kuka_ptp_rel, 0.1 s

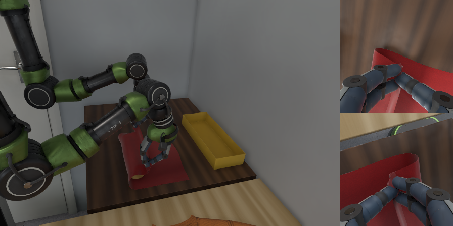R joints -20 4 111 -11 -95 -153, 443 -88 885, -32 5 -95, -93 16 32, 0, tips 0 -7 146, 12 3 147, -12 4 147. L joints -11 1 114 -8 -94 -160, 441 147 884, -31 -5 -95, 93 17 -32, 0, tips 0 7 145, 12 -3 146, -12 -3 146. Torso joints 644. Base. Camera 303 -651 1379, 29 83 -48, 95 -29 7

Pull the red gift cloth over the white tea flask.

R: PTP_REL {A1 -0.03, A2 -0.02, A3 -1.18, A4 -0.01, A5 1.17, A6 0.25}
L: PTP_REL {A1 0.07, A2 -0.09, A3 -1.00, A4 0.03, A5 1.09, A6 0.09}
